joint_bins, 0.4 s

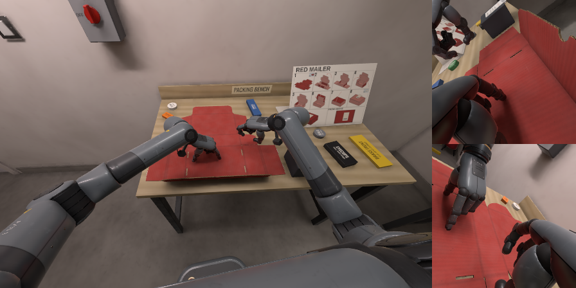R joints 9 31 -5 110 53 -69 -28, 576 -239 89, 16 8 -98, 69 70 17, 23, tips 17 19 107, 26 73 109, 6 44 75, -13 40 67. L joints 48 27 -57 85 73 -58 -34, 553 -49 17, 1 2 -100, -6 100 2, 69, tips 17 13 122, 29 -102 125, 6 -44 75, -13 -40 67. Torso joints 668. Base. Head -10 50. Camera 124 -13 619, 64 -11 -76, -17 -98 0

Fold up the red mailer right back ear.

181 138 129 37 170 116 72 60 128 128 128 128 128 128 128 128 128 128 128 128 128 128 128 127 128 128 128 144 128 128 128 128 128 128 128 128 128 128 128 128 128 128 128 128 128 128
